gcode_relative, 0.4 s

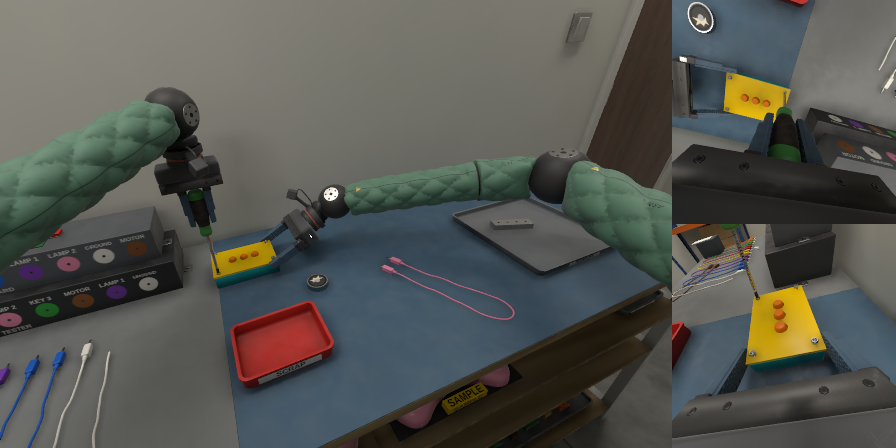R 912 25 33, 13 87 -47, 99 -15 0, 100. L 901 158 178, 0 0 -100, 11 99 0, 29. Base. Camera 267 210 487, 74 -44 -51, -53 -85 -4

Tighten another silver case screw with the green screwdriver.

T1 G91 G1 X0.0 Y0.0 Z0.0 A0.0 B0.0 C0.0 S88.0
T2 G91 G1 X0.1 Y1.5 Z3.5 A0.0 B-0.4 C8.8 S10.4
